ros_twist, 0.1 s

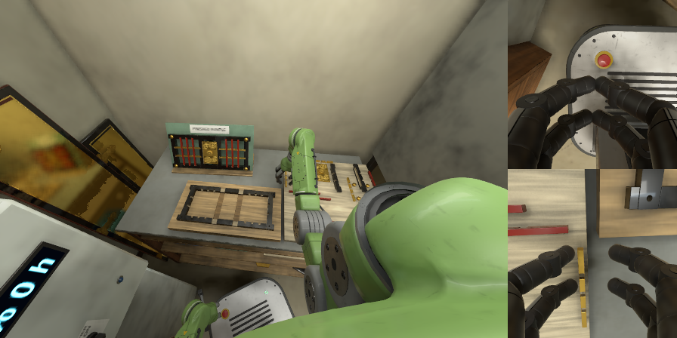R 488 -354 842, 4 9 -100, 47 88 9, 30, tips 19 -23 147, 18 23 146, -18 23 146, -18 -23 146. L 158 157 492, 0 0 -100, 0 -100 0, 0, tips 18 9 146, 18 -4 146, -18 -6 146, -18 7 146. Base. Head -22 50. Camera 102 -30 1502, 59 -24 -77, -38 -92 0

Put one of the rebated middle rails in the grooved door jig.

right_twist: {linear: {x: -0.052, y: -0.231, z: 0.000}, angular: {x: 0.05, y: -0.01, z: 0.02}}
right_gripper: {position: 0.031}
right_thumb: {thumb_x: 0.000, thumb_y: 0.000, thumb_z: 0.000}
right_index: {index_x: 0.000, index_y: 0.000, index_z: 0.000}
right_middle: {middle_x: 0.000, middle_y: 0.000, middle_z: 0.000}
right_ring: {ring_x: 0.000, ring_y: 0.000, ring_z: 0.000}
left_twist: {linear: {x: 0.000, y: 0.000, z: 0.000}, angular: {x: 0.00, y: 0.00, z: 0.00}}
left_gripper: {position: 0.000}
left_thumb: {thumb_x: 0.000, thumb_y: 0.000, thumb_z: 0.000}
left_index: {index_x: 0.000, index_y: 0.000, index_z: 0.000}
left_middle: {middle_x: 0.000, middle_y: 0.000, middle_z: 0.000}
left_ring: {ring_x: 0.000, ring_y: 0.000, ring_z: 0.000}
cmd_vel: {linear: {x: 0.000, y: 0.000}, angular: {z: 0.00}}
head: {pan: 0.00, tilt: 0.00}
